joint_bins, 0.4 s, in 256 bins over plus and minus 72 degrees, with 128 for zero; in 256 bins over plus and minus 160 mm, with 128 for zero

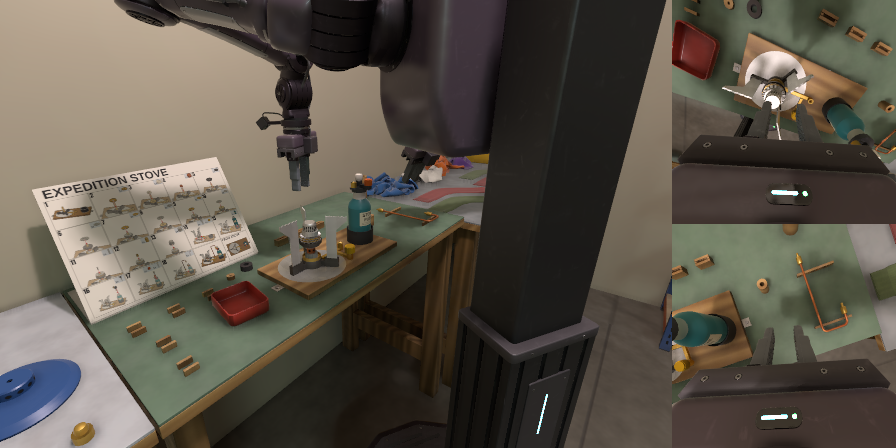R joints 107 43 -128 126 -48 -30 -30, 451 -133 179, 45 11 -88, 24 -97 0, 26. L joints 116 55 -123 128 -72 5 25, 373 222 223, 0 0 -100, 72 -69 0, 33. Torso joints 839. Base. Camera -431 410 434, 88 -30 -36, -34 -94 -4

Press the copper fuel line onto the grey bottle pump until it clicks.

128 128 128 128 128 128 128 60 128 128 128 128 128 128 128 76 128 125 131 125
